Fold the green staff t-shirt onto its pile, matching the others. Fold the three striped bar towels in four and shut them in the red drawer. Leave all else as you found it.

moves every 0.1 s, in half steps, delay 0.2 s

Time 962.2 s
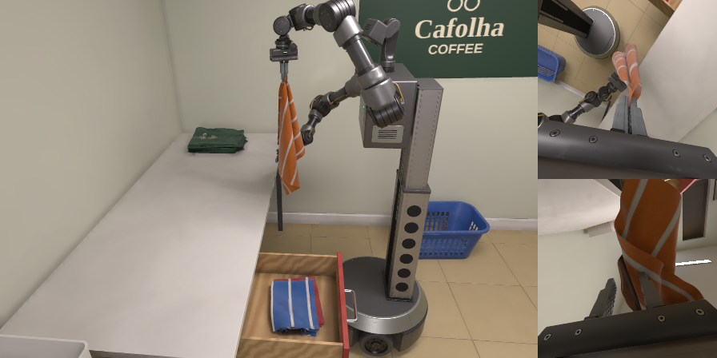C527 R508685657463496407593500463038e568651762 L514588656501600500402500478002e559521602

hold
hold
hold
hold
hold
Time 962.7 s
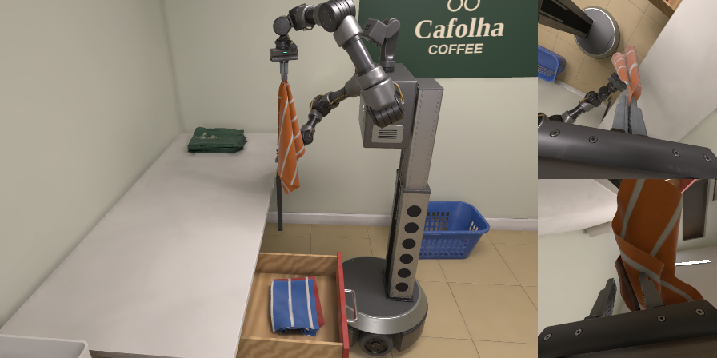C527 R508685657463496407593500463038e568651762 L515588656501600500402500478002e559521602

hold
hold
hold
hold
hold
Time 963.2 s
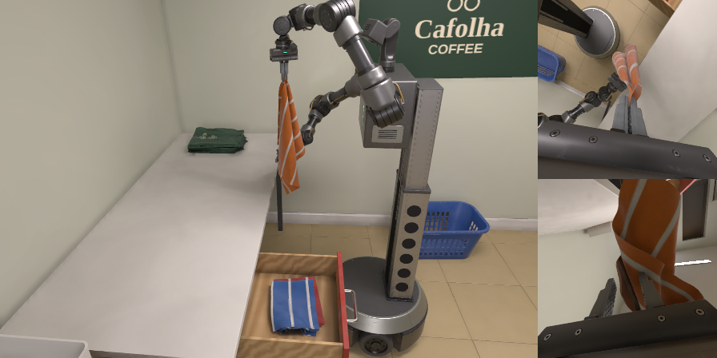C527 R508685657463497407593500463038e568650762 L515588656501600500402500478002e559521602

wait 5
R499504498500500500492
R498508497500500500483
R497512495
R495510493500500500485
R495508496
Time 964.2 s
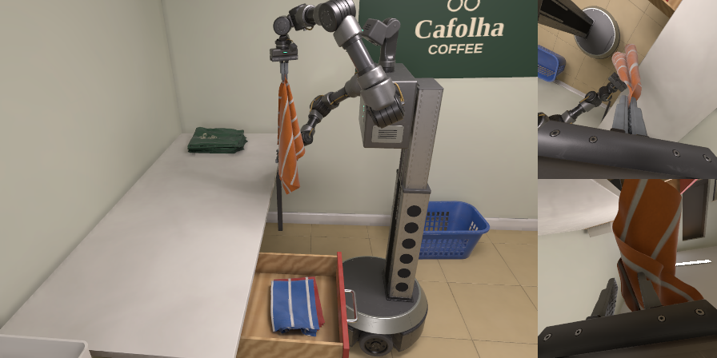C527 R508686657463496407593500463021e568651762 L515588656501600500402500478002e559521602

R496504498
hold
hold
R500500500500502500494
hold
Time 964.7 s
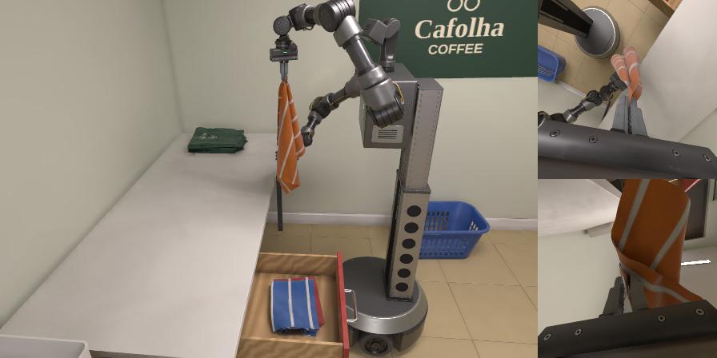C527 R507687656463496407593500463012e568652760 L515588656501600500402500478002e559521602

R498500501500500500505
hold
hold
hold
R500500500500500500495
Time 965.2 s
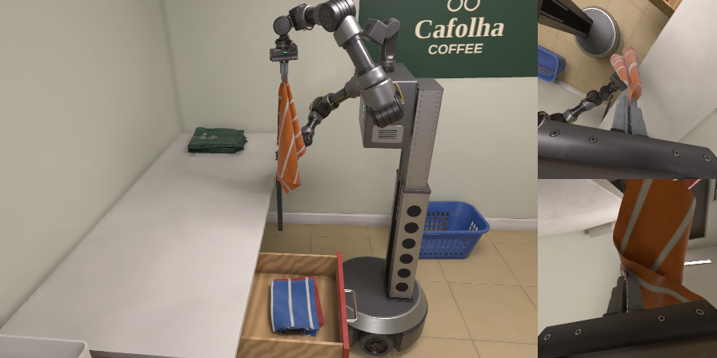C527 R506687656463496407593500463004e568652760 L514588656501600500402500478002e559521602

hold
hold
hold
hold
hold
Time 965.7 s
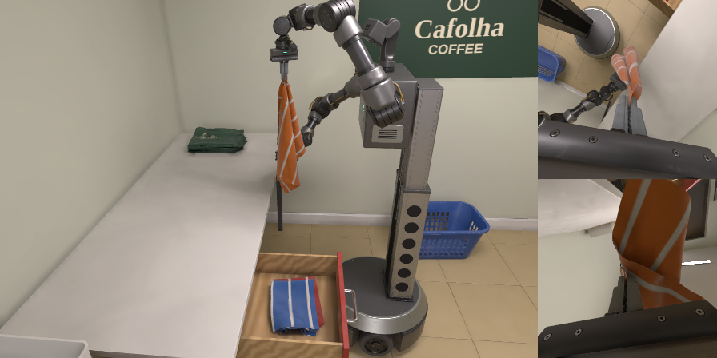C527 R506687656463496407593500463002e568652760 L515588656501600500402500478002e559521602

hold
hold
hold
hold
hold
hold
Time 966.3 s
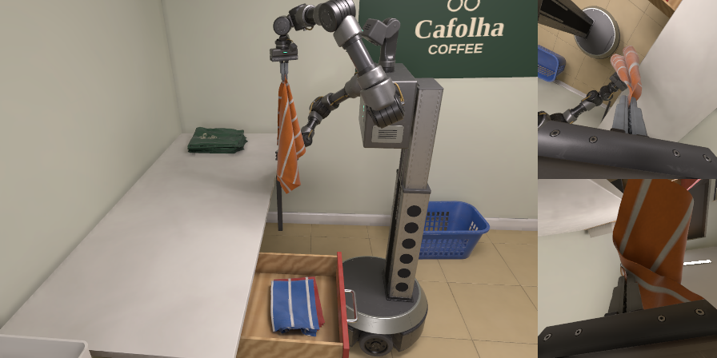C527 R506687656463496407593500463002e568652760 L515588656501600500402500478002e559521602

hold
R499496506
R499490513
R501486522
R504484527
R503480532
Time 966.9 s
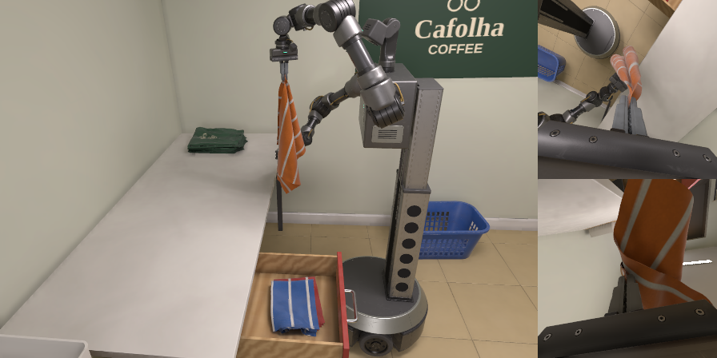C527 R506686659463497407593500463002e569651762 L514588656501600500402500478002e559521602

R502478533
R500478532
R501484526
R501488522
R500490514
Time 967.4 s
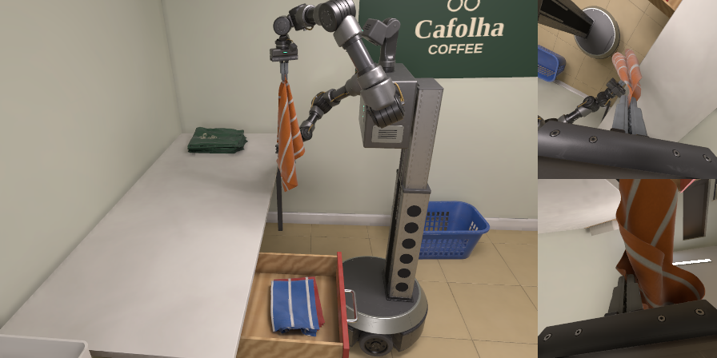C527 R507681666463497407593500463002e572647768 L515588656501600500402500478002e559521602

R500494507
R501498502
hold
hold
hold
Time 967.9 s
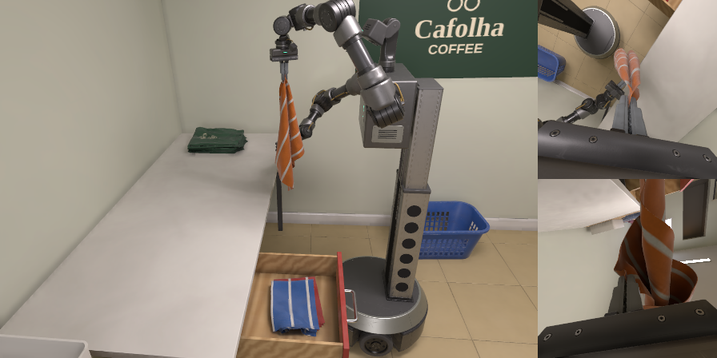C527 R507680668463496407593500463002e573645770 L515588656501600500402500478002e559521602

hold
hold
hold
hold
hold
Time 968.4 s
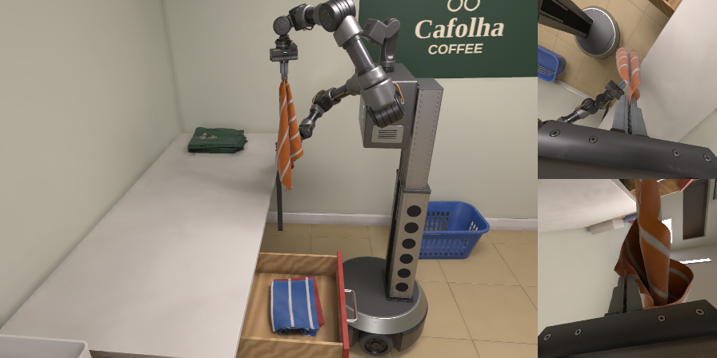C527 R507680668463496407593500463002e573645770 L515588656501600500402500478002e559521602

hold
hold
hold
hold
hold
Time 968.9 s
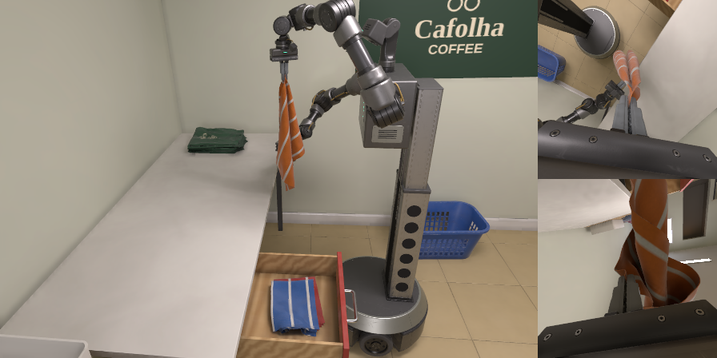C527 R507680668463496407593500463002e573645770 L515588656501600500402500478002e559521602

hold
hold
hold
hold
hold
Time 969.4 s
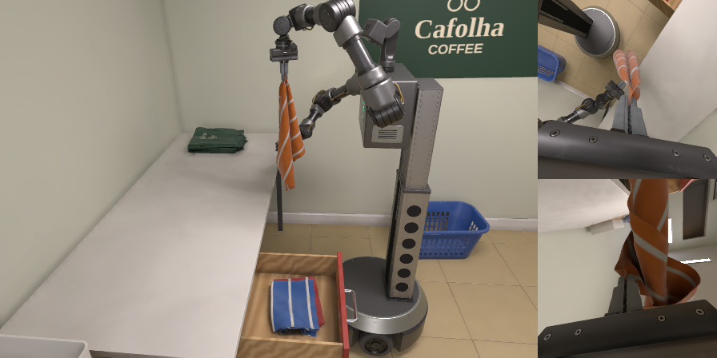C527 R507680668463496407593500463002e573645770 L515588656501600500402500478002e559521602

hold
hold
hold
hold
hold
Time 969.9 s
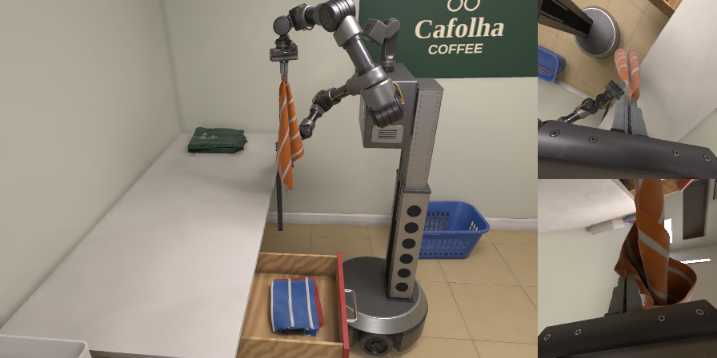C527 R507680668463496407593500463002e573645770 L515588656501600500402500478002e559521602

hold
hold
hold
hold
hold
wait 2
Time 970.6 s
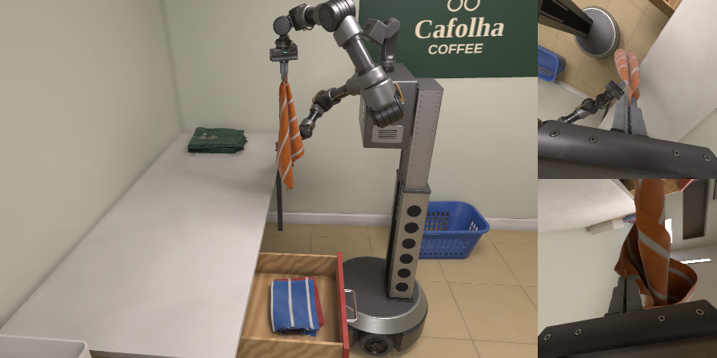C527 R507680668463496407593500463002e573645770 L515588656501600500402500478002e559521602

hold
hold
hold
L500500500500516500500
L500500500500534500500
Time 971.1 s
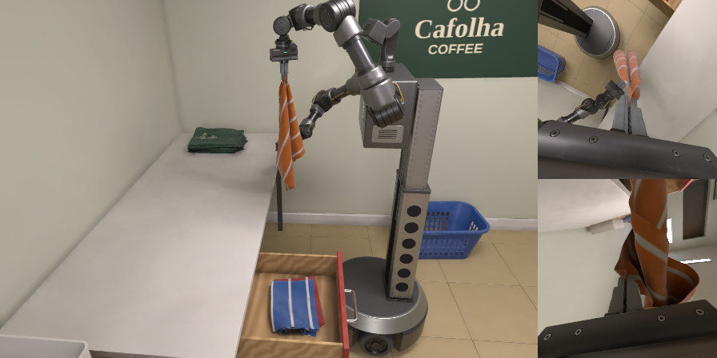C527 R507680668463496407593500463002e573645770 L515588656501600500402500478002e559521602

L502500499501552502500
L500500497503564500500
L500498497502578499500
L499498498500586500500e506496501
L500500500500590500500
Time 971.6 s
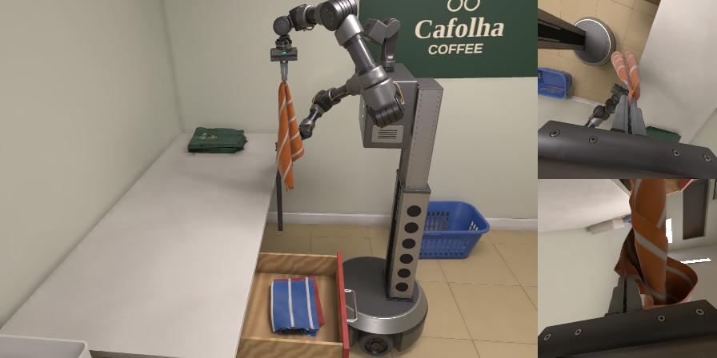C527 R507680668463496407593500463002e573645770 L515588656500600500401500517002e561520601

L501500502500588500500e500500500
L501500502500582500500
L500500500501574502500e497502500
L500500497501562502500
L500498497500548500500
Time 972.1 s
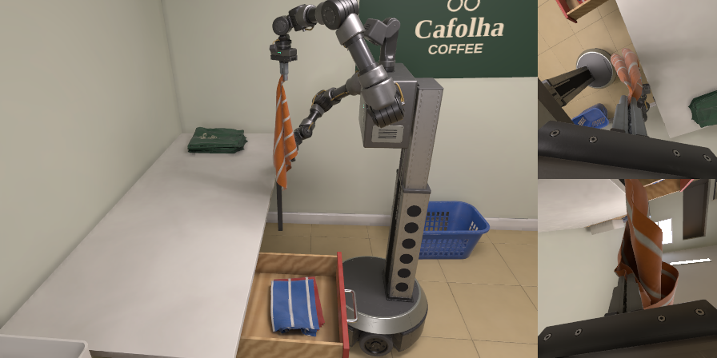C527 R507680668463496407593500463002e573645770 L514588656501600500438501579002e562519601

L500498500500528500500
L501500502500512500500
hold
hold
hold
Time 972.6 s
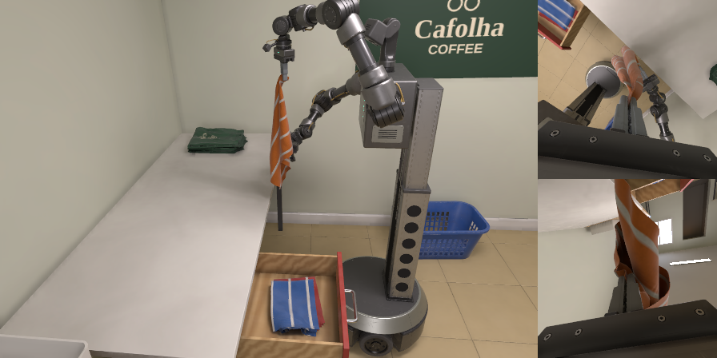C527 R507680668463496407593500463002e573645770 L515588656500600500464500593002e562519601

hold
hold
hold
hold
hold
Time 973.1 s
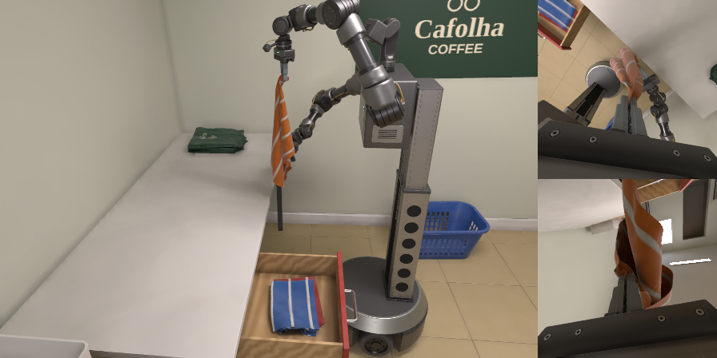C527 R507680668463496407593500463002e573645770 L515588656500600500463500593002e562519601

hold
hold
hold
hold
R502498503504498499500 L501504494500506500500
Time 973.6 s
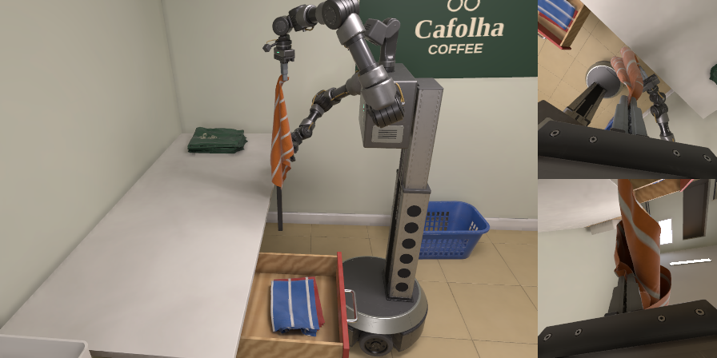C527 R507680668463496407593500463002e573645770 L514588656500600500463500593002e562519601

R506496505510498497500 L503510490500514500500e489502488
R509492509517498496500 L504518485500520500500e482504481
R510492510518498494500 L504524482500526500500e478504476
R510490515520496493500 L504530478500530500500e479502473
R513490515521496492500 L505532477500532500500e482502471
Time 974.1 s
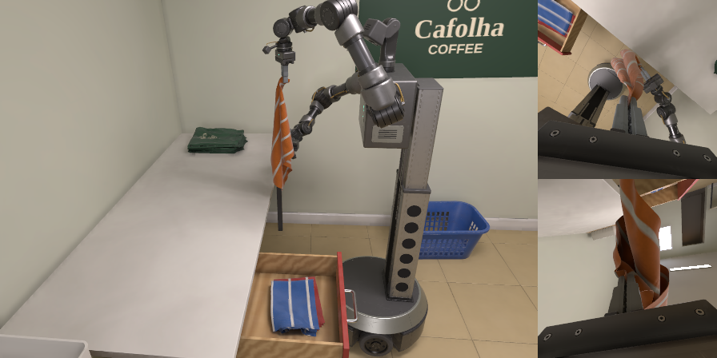C527 R509679670464508407593501464002e572639773 L515592653500600500478500598002e559520598

R513490515523496491500 L504534475500532500500
R513490515524496493500e495442521 L504534475500532500500
R514490517524496493500e494442516 L506536474500532500500e478506469
R514490517524496493500 L506536474500532500500e475508469
R514492517523498491500 L505538472500534500500e481508470
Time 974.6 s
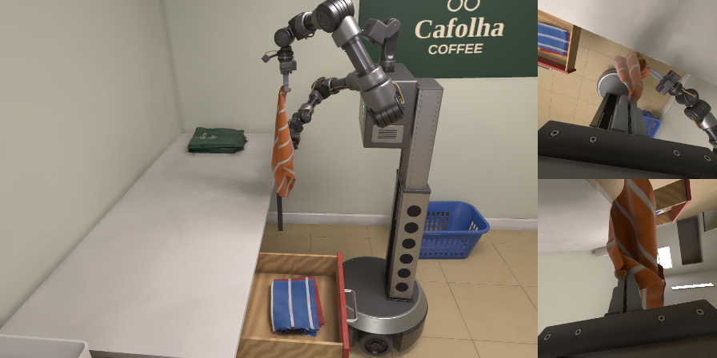C527 R512677674468526409594501467002e572626778 L516600648500600500503500600002e555520591

R513492518523498491500 L502538472500534500500
R514492517523496491500 L505540472500532500500
R514490517524496493500 L505540472500532500500e474512470
R516492518526496491500 L505542469501532502500e472514468
R516494518526496491500 L504542468500534500500
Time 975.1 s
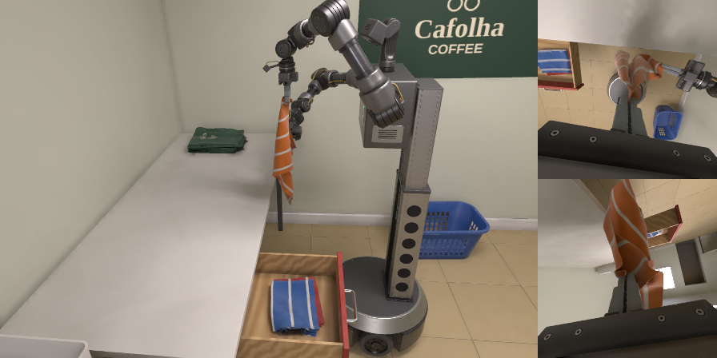C527 R515675679473546416595501470002e571615781 L517610641500600500531500595002e550522584

R514494517524496493500 L504544468500532500500
R516492518525494494500 L504546468500532500500
R517492520527494493500 L507548468500532500500
R514492520527496493500 L504548465500534500500e474518474
R516494518526496491500 L504548465500534500500e468526469
